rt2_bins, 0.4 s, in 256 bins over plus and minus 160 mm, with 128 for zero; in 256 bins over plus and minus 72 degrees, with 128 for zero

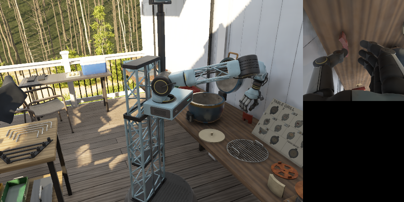R 514 561 134, -21 -1 -98, -70 -70 16, 33, tips 0 -29 176, 30 26 178, 0 26 178, -30 26 178. Base. Camera 690 -1177 894, -49 78 -38, 86 51 -5

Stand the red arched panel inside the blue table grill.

0 128 140 113 126 131 145 201 128 128 128 128 128 128 128 128 128 128 128 128 128 128 128
